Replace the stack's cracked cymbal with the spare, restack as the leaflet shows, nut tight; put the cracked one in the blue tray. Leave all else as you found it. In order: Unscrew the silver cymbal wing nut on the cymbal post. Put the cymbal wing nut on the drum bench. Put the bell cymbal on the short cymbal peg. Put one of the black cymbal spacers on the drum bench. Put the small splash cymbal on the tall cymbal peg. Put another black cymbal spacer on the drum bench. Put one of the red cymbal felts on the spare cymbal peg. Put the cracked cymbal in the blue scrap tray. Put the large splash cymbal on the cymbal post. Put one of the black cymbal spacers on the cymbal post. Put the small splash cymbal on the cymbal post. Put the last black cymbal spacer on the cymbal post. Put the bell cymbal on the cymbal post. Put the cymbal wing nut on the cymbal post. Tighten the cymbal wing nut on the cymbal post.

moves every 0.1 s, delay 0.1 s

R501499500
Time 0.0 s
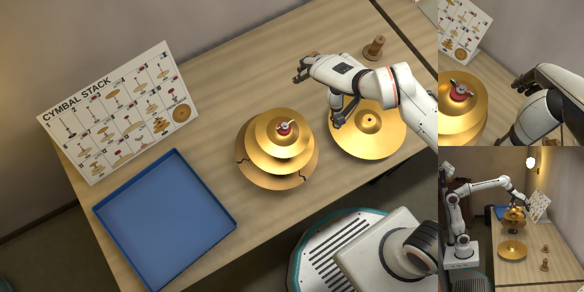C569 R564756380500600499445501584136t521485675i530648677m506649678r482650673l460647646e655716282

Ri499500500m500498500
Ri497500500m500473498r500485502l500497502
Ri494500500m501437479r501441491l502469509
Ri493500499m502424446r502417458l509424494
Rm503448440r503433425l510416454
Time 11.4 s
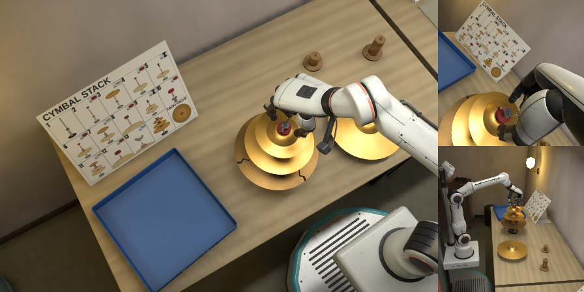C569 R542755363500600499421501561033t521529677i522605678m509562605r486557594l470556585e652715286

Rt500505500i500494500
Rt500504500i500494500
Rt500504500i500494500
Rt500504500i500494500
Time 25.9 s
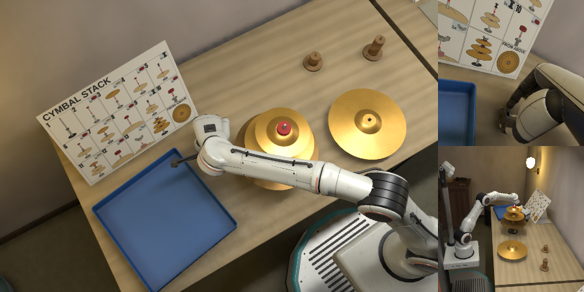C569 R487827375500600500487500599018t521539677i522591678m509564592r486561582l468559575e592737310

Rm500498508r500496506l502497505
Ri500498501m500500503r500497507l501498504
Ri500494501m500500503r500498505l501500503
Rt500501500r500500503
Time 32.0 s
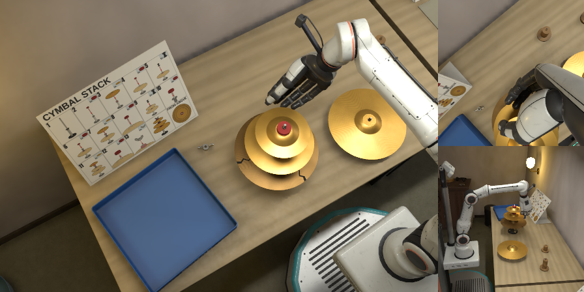C569 R538764387431560459532575558035t521539676i530594678m506595678r482596673l461599655e634718308

R539497490489510506500t500499500i500501500
R536499489489510506500i500501500m500501500
R532500488488510507500
R531501486488511507500
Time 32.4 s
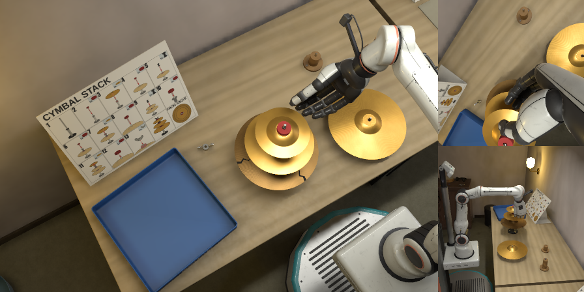C569 R554762382418544463530587539036t521538676i530595678m506595678r482596673l461599655e643715297

R529502486488511507500
R526503485489510506500
R522503486489509506500
R518503488491508505500
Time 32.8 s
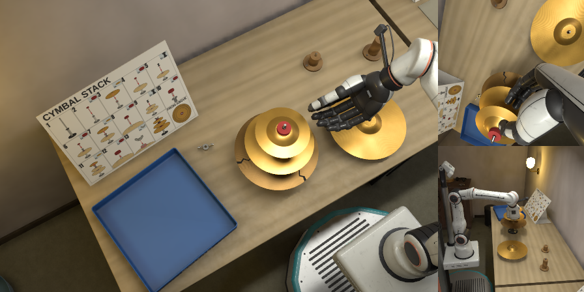C569 R565762376408528472524596518036t521538676i530595678m506596678r482596673l461599655e648715285

R513502492493505503500
R508501494496503502500
R504501497498501501500
hold
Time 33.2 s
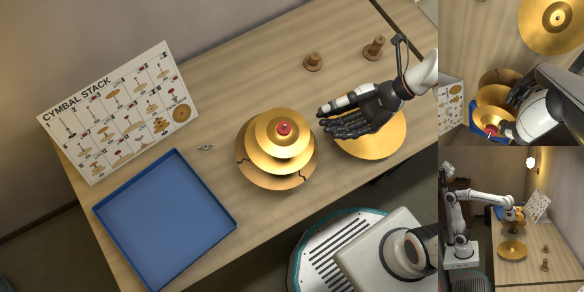C569 R570762373404520478519598507036t521538676i530595678m506596678r482596673l461599655e649716279

hold
hold
R493505498
R486509496500500499500
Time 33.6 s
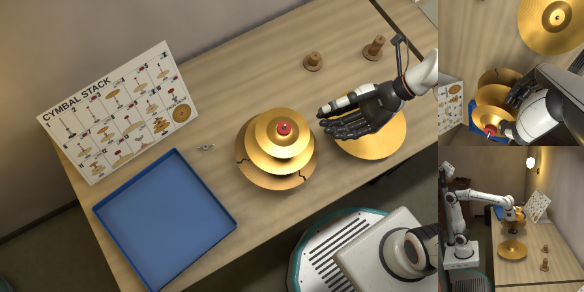C569 R570762373405520478519598507036t521538676i530595678m506596678r482596673l461599655e649716279

R481509495
R480506495
R480502495501500499500
R482497496503500499500
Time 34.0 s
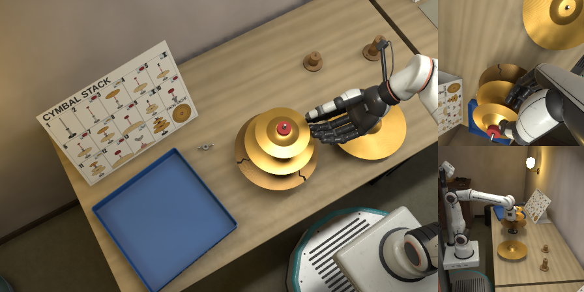C569 R561766371405521477520598507036t521538676i530595678m506596678r482596673l461599655e650716280

R484494496505499499500
R486493496505499499500
R487493497505499499500
R490494498504500499500
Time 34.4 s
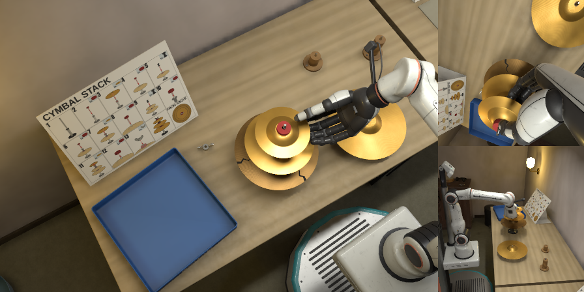C569 R554764369406525478522596514036t521538676i530595678m506596678r482596673l461599655e651716280

R495497499502500499500
hold
hold
hold
Rt500506501
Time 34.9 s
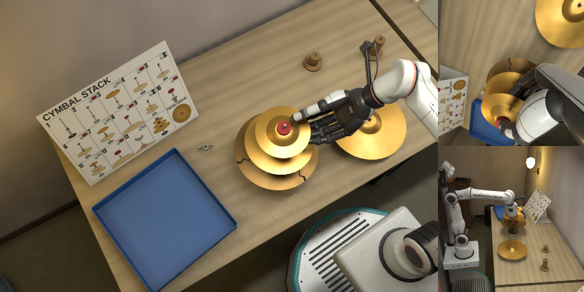C569 R552763369406527478523596517036t521538676i530595678m506596678r482596673l461599655e652716280

Rt502520495
Rt503521494
Rt503520493
Rt504519491
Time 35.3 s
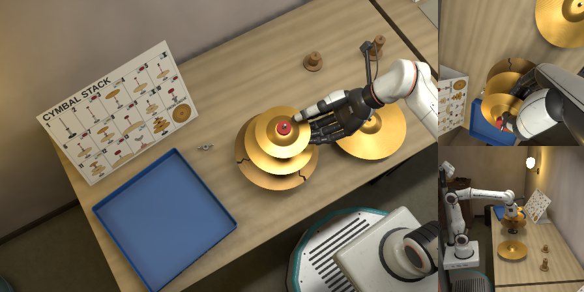C569 R552763369406527478523596517016t524558672i530595678m506596678r482596673l461599655e652716280

Rt504519490
Rt504518489
Rt503515491
Rt502512493
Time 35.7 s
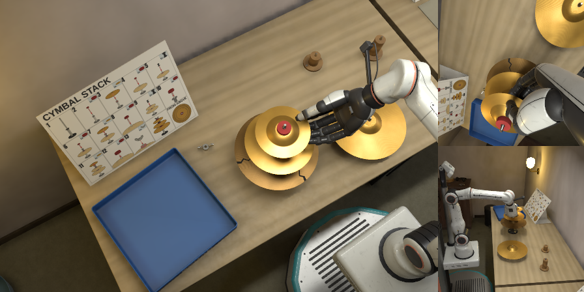C569 R552763369406527478523596517000t529581660i530596678m506596678r482596673l461599655e652716280

Rt501508497i500497500
Rt500504498m500499500
R501499500t500503499i500494499
hold
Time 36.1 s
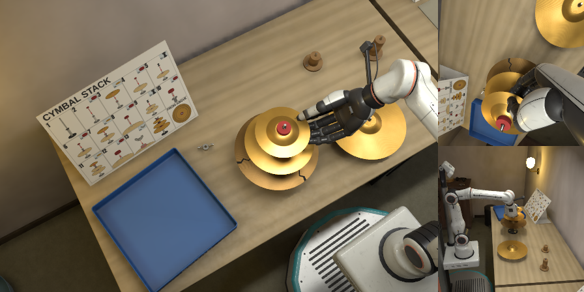C569 R552763369406527478523596517000t530586658i530599679m506596678r482596673l461599655e652716280

R501498500500500501500t499502499
R503496500499500505500
R504491499498500507500
R503480499
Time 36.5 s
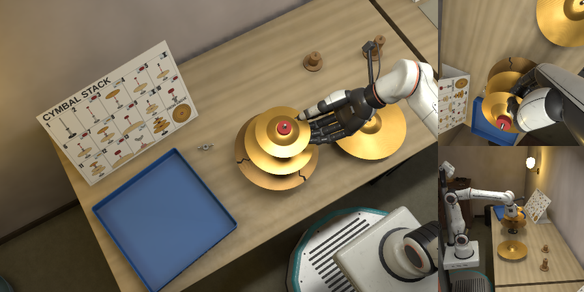C569 R552762369405522478519597516000t529586658i530599679m506596678r482597673l461599655e652716279

R503470501
R504466505500501501500
R507468512
R514473525500502501500
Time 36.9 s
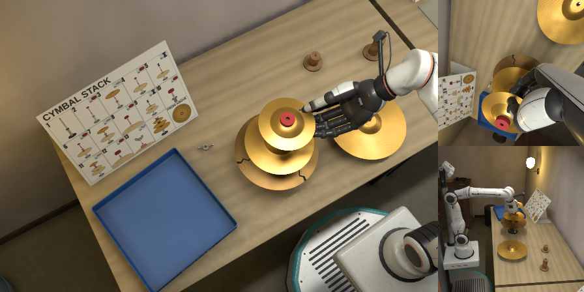C569 R554750371404520479517597515000t529585658i530599679m506596678r482597673l461599655e652716279

R520480538500504500500
R522492542500505501500
R522504543500506501500
R520519538500507501500
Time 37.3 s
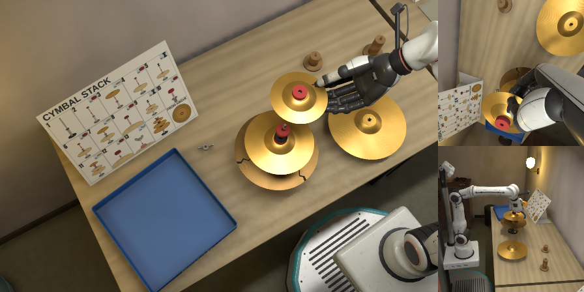C569 R562743387403520484518597514000t529585658i530599679m506596678r482597673l461599655e648715287

R517531534500508501500
R516537532500508501500
R515538531500508501500
R515538531500508500500
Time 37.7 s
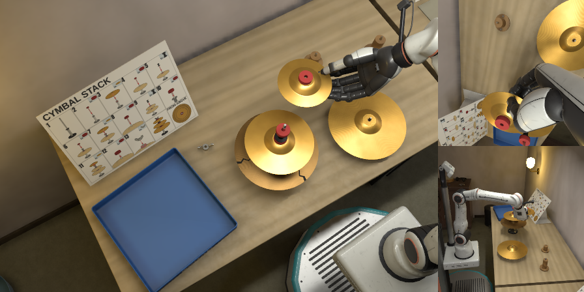C569 R569756402402519494519597512000t529585658i530599679m506596678r482597673l461599655e646715294

R515538531500508500500
R515539530500508500500
R515539530500508500500
R515538530500508500500
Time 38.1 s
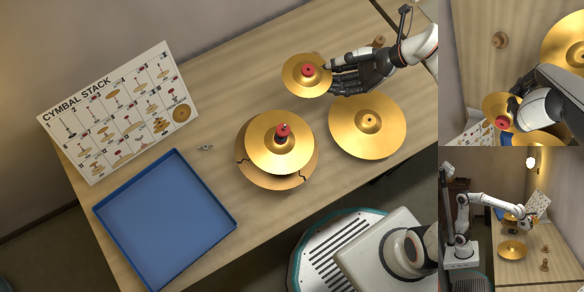C569 R576773416402519504519598510000t529585658i530599679m506596678r482597673l461599655e645716302

R515538531500508499500
R515538530500508499500
R514537529500508500500
R513534526500507500500
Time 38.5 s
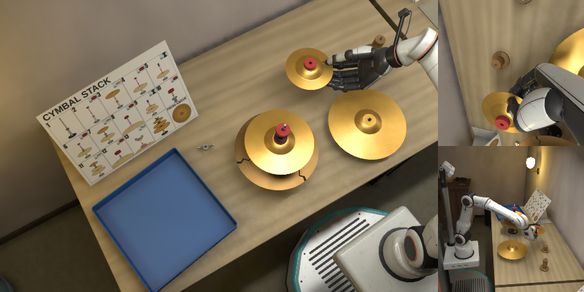C569 R582789430403519514521598508000t529585658i530599679m506596678r482597673l461599655e645718312

R511528521500506500500
R508519515500505499500
R505512509500504499500
hold
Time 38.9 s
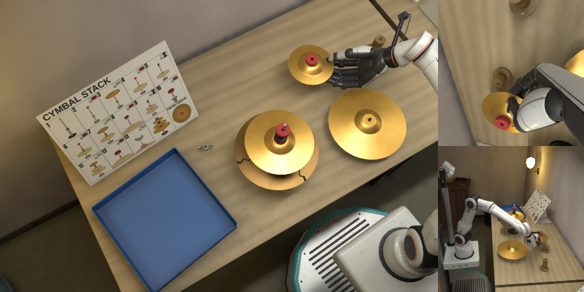C569 R586800439404519520521597507000t529585658i530599679m506596678r482597673l461599655e645720321

hold
hold
hold
hold
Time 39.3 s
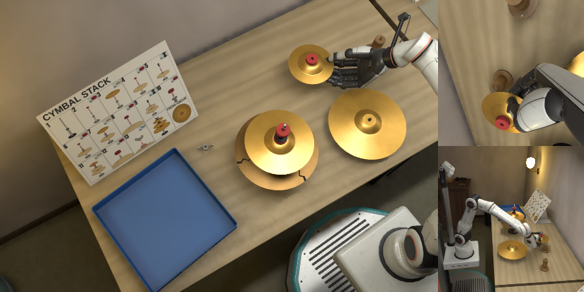C569 R586801440404520522522597506000t529585658i530599679m506596678r482597673l461599655e645721321

hold
R500499499
hold
R500499498
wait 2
R504502511
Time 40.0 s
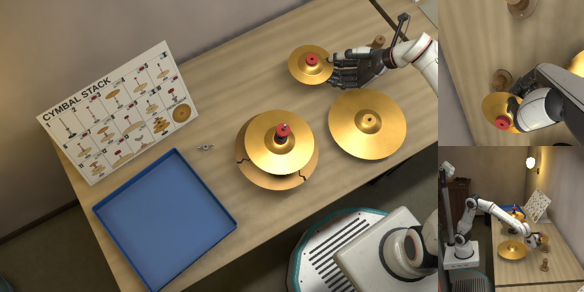C569 R586801439404520522522597506000t529585658i530599679m506596678r482597673l461599655e645720321

R509507522500500501500
R515514529
R517517530
R514518523499501501500
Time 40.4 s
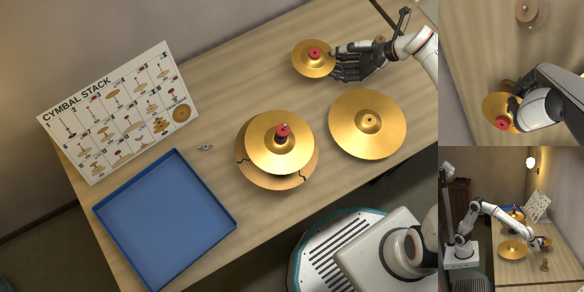C569 R591806449404520521521598506000t529585658i530599679m506596678r482597673l461599655e646724329

R509516513
R504512504500501500500
R501508500500501498500
R499506499499501494500
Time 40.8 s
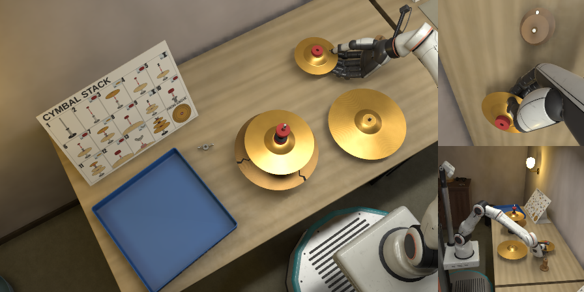C569 R594813455404520521521598505000t529585658i530599679m506596678r482597673l461599655e647729338

R499503500499500491500
R499501500499500491500
R499500499499500494500
hold
